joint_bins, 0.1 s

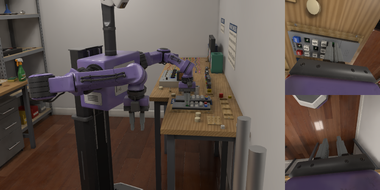R joints 153 80 36 131 67 111 -102, 373 -308 143, 0 0 -100, 92 38 0, 28. L joints 107 91 68 137 -62 -104 -172, 349 315 52, 1 0 -100, -95 -32 -1, 5. Torso joints 672. Base. Camera 915 -1222 589, -47 84 -29, 88 48 -3

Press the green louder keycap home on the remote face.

128 127 128 128 129 128 128 76 128 128 128 128 128 128 128 21 127 128 128 128
